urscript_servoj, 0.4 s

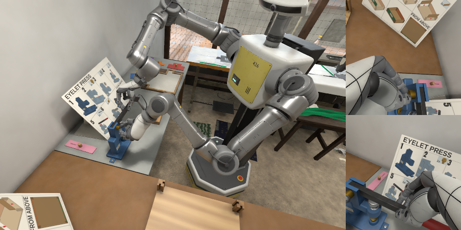R joints 107 42 -109 87 -108 53 -64, 722 -66 179, 14 28 -95, 86 -50 -3, 6, tips 17 40 134, 26 62 135, 7 62 135, -11 47 61. L joints 44 18 -31 102 17 -92 139, 754 62 173, 51 -68 -53, -41 -73 54, 0, tips 17 -41 134, 17 -60 136, 7 -47 80, -11 -44 71. Torso joints 697. Base. Camera 720 559 712, -27 -67 -69, -95 31 7
servoj([1.8653, 0.7254, -1.9017, 1.5142, -1.8915, 0.9335, -1.1254]) # right
rq_move(239) # right
set_thumb([0.017, 0.040, 0.134]) # right
set_index([0.026, 0.062, 0.135]) # right
set_middle([0.007, 0.062, 0.135]) # right
set_ring([-0.011, 0.047, 0.061]) # right
servoj([0.7761, 0.3226, -0.5494, 1.7802, 0.2973, -1.6045, 2.4223]) # left
rq_move(255) # left
set_thumb([0.017, -0.041, 0.134]) # left
set_index([0.017, -0.060, 0.136]) # left
set_middle([0.007, -0.047, 0.080]) # left
set_ring([-0.011, -0.044, 0.071]) # left
set_torso([0.697])
set_base([0.000, 0.000, 0.0000])

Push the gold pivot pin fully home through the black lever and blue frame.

servoj([1.8707, 0.7329, -1.9001, 1.5210, -1.8879, 0.9355, -1.1302]) # right
rq_move(238) # right
set_thumb([0.017, 0.038, 0.134]) # right
set_index([0.026, 0.064, 0.135]) # right
set_middle([0.007, 0.063, 0.135]) # right
set_ring([-0.011, 0.046, 0.061]) # right
servoj([0.7387, 0.3408, -0.5334, 1.8625, 0.2966, -1.6467, 2.4202]) # left
rq_move(225) # left
set_thumb([0.015, -0.029, 0.134]) # left
set_index([0.016, -0.072, 0.136]) # left
set_middle([0.007, -0.047, 0.081]) # left
set_base([0.000, 0.000, -0.0001])
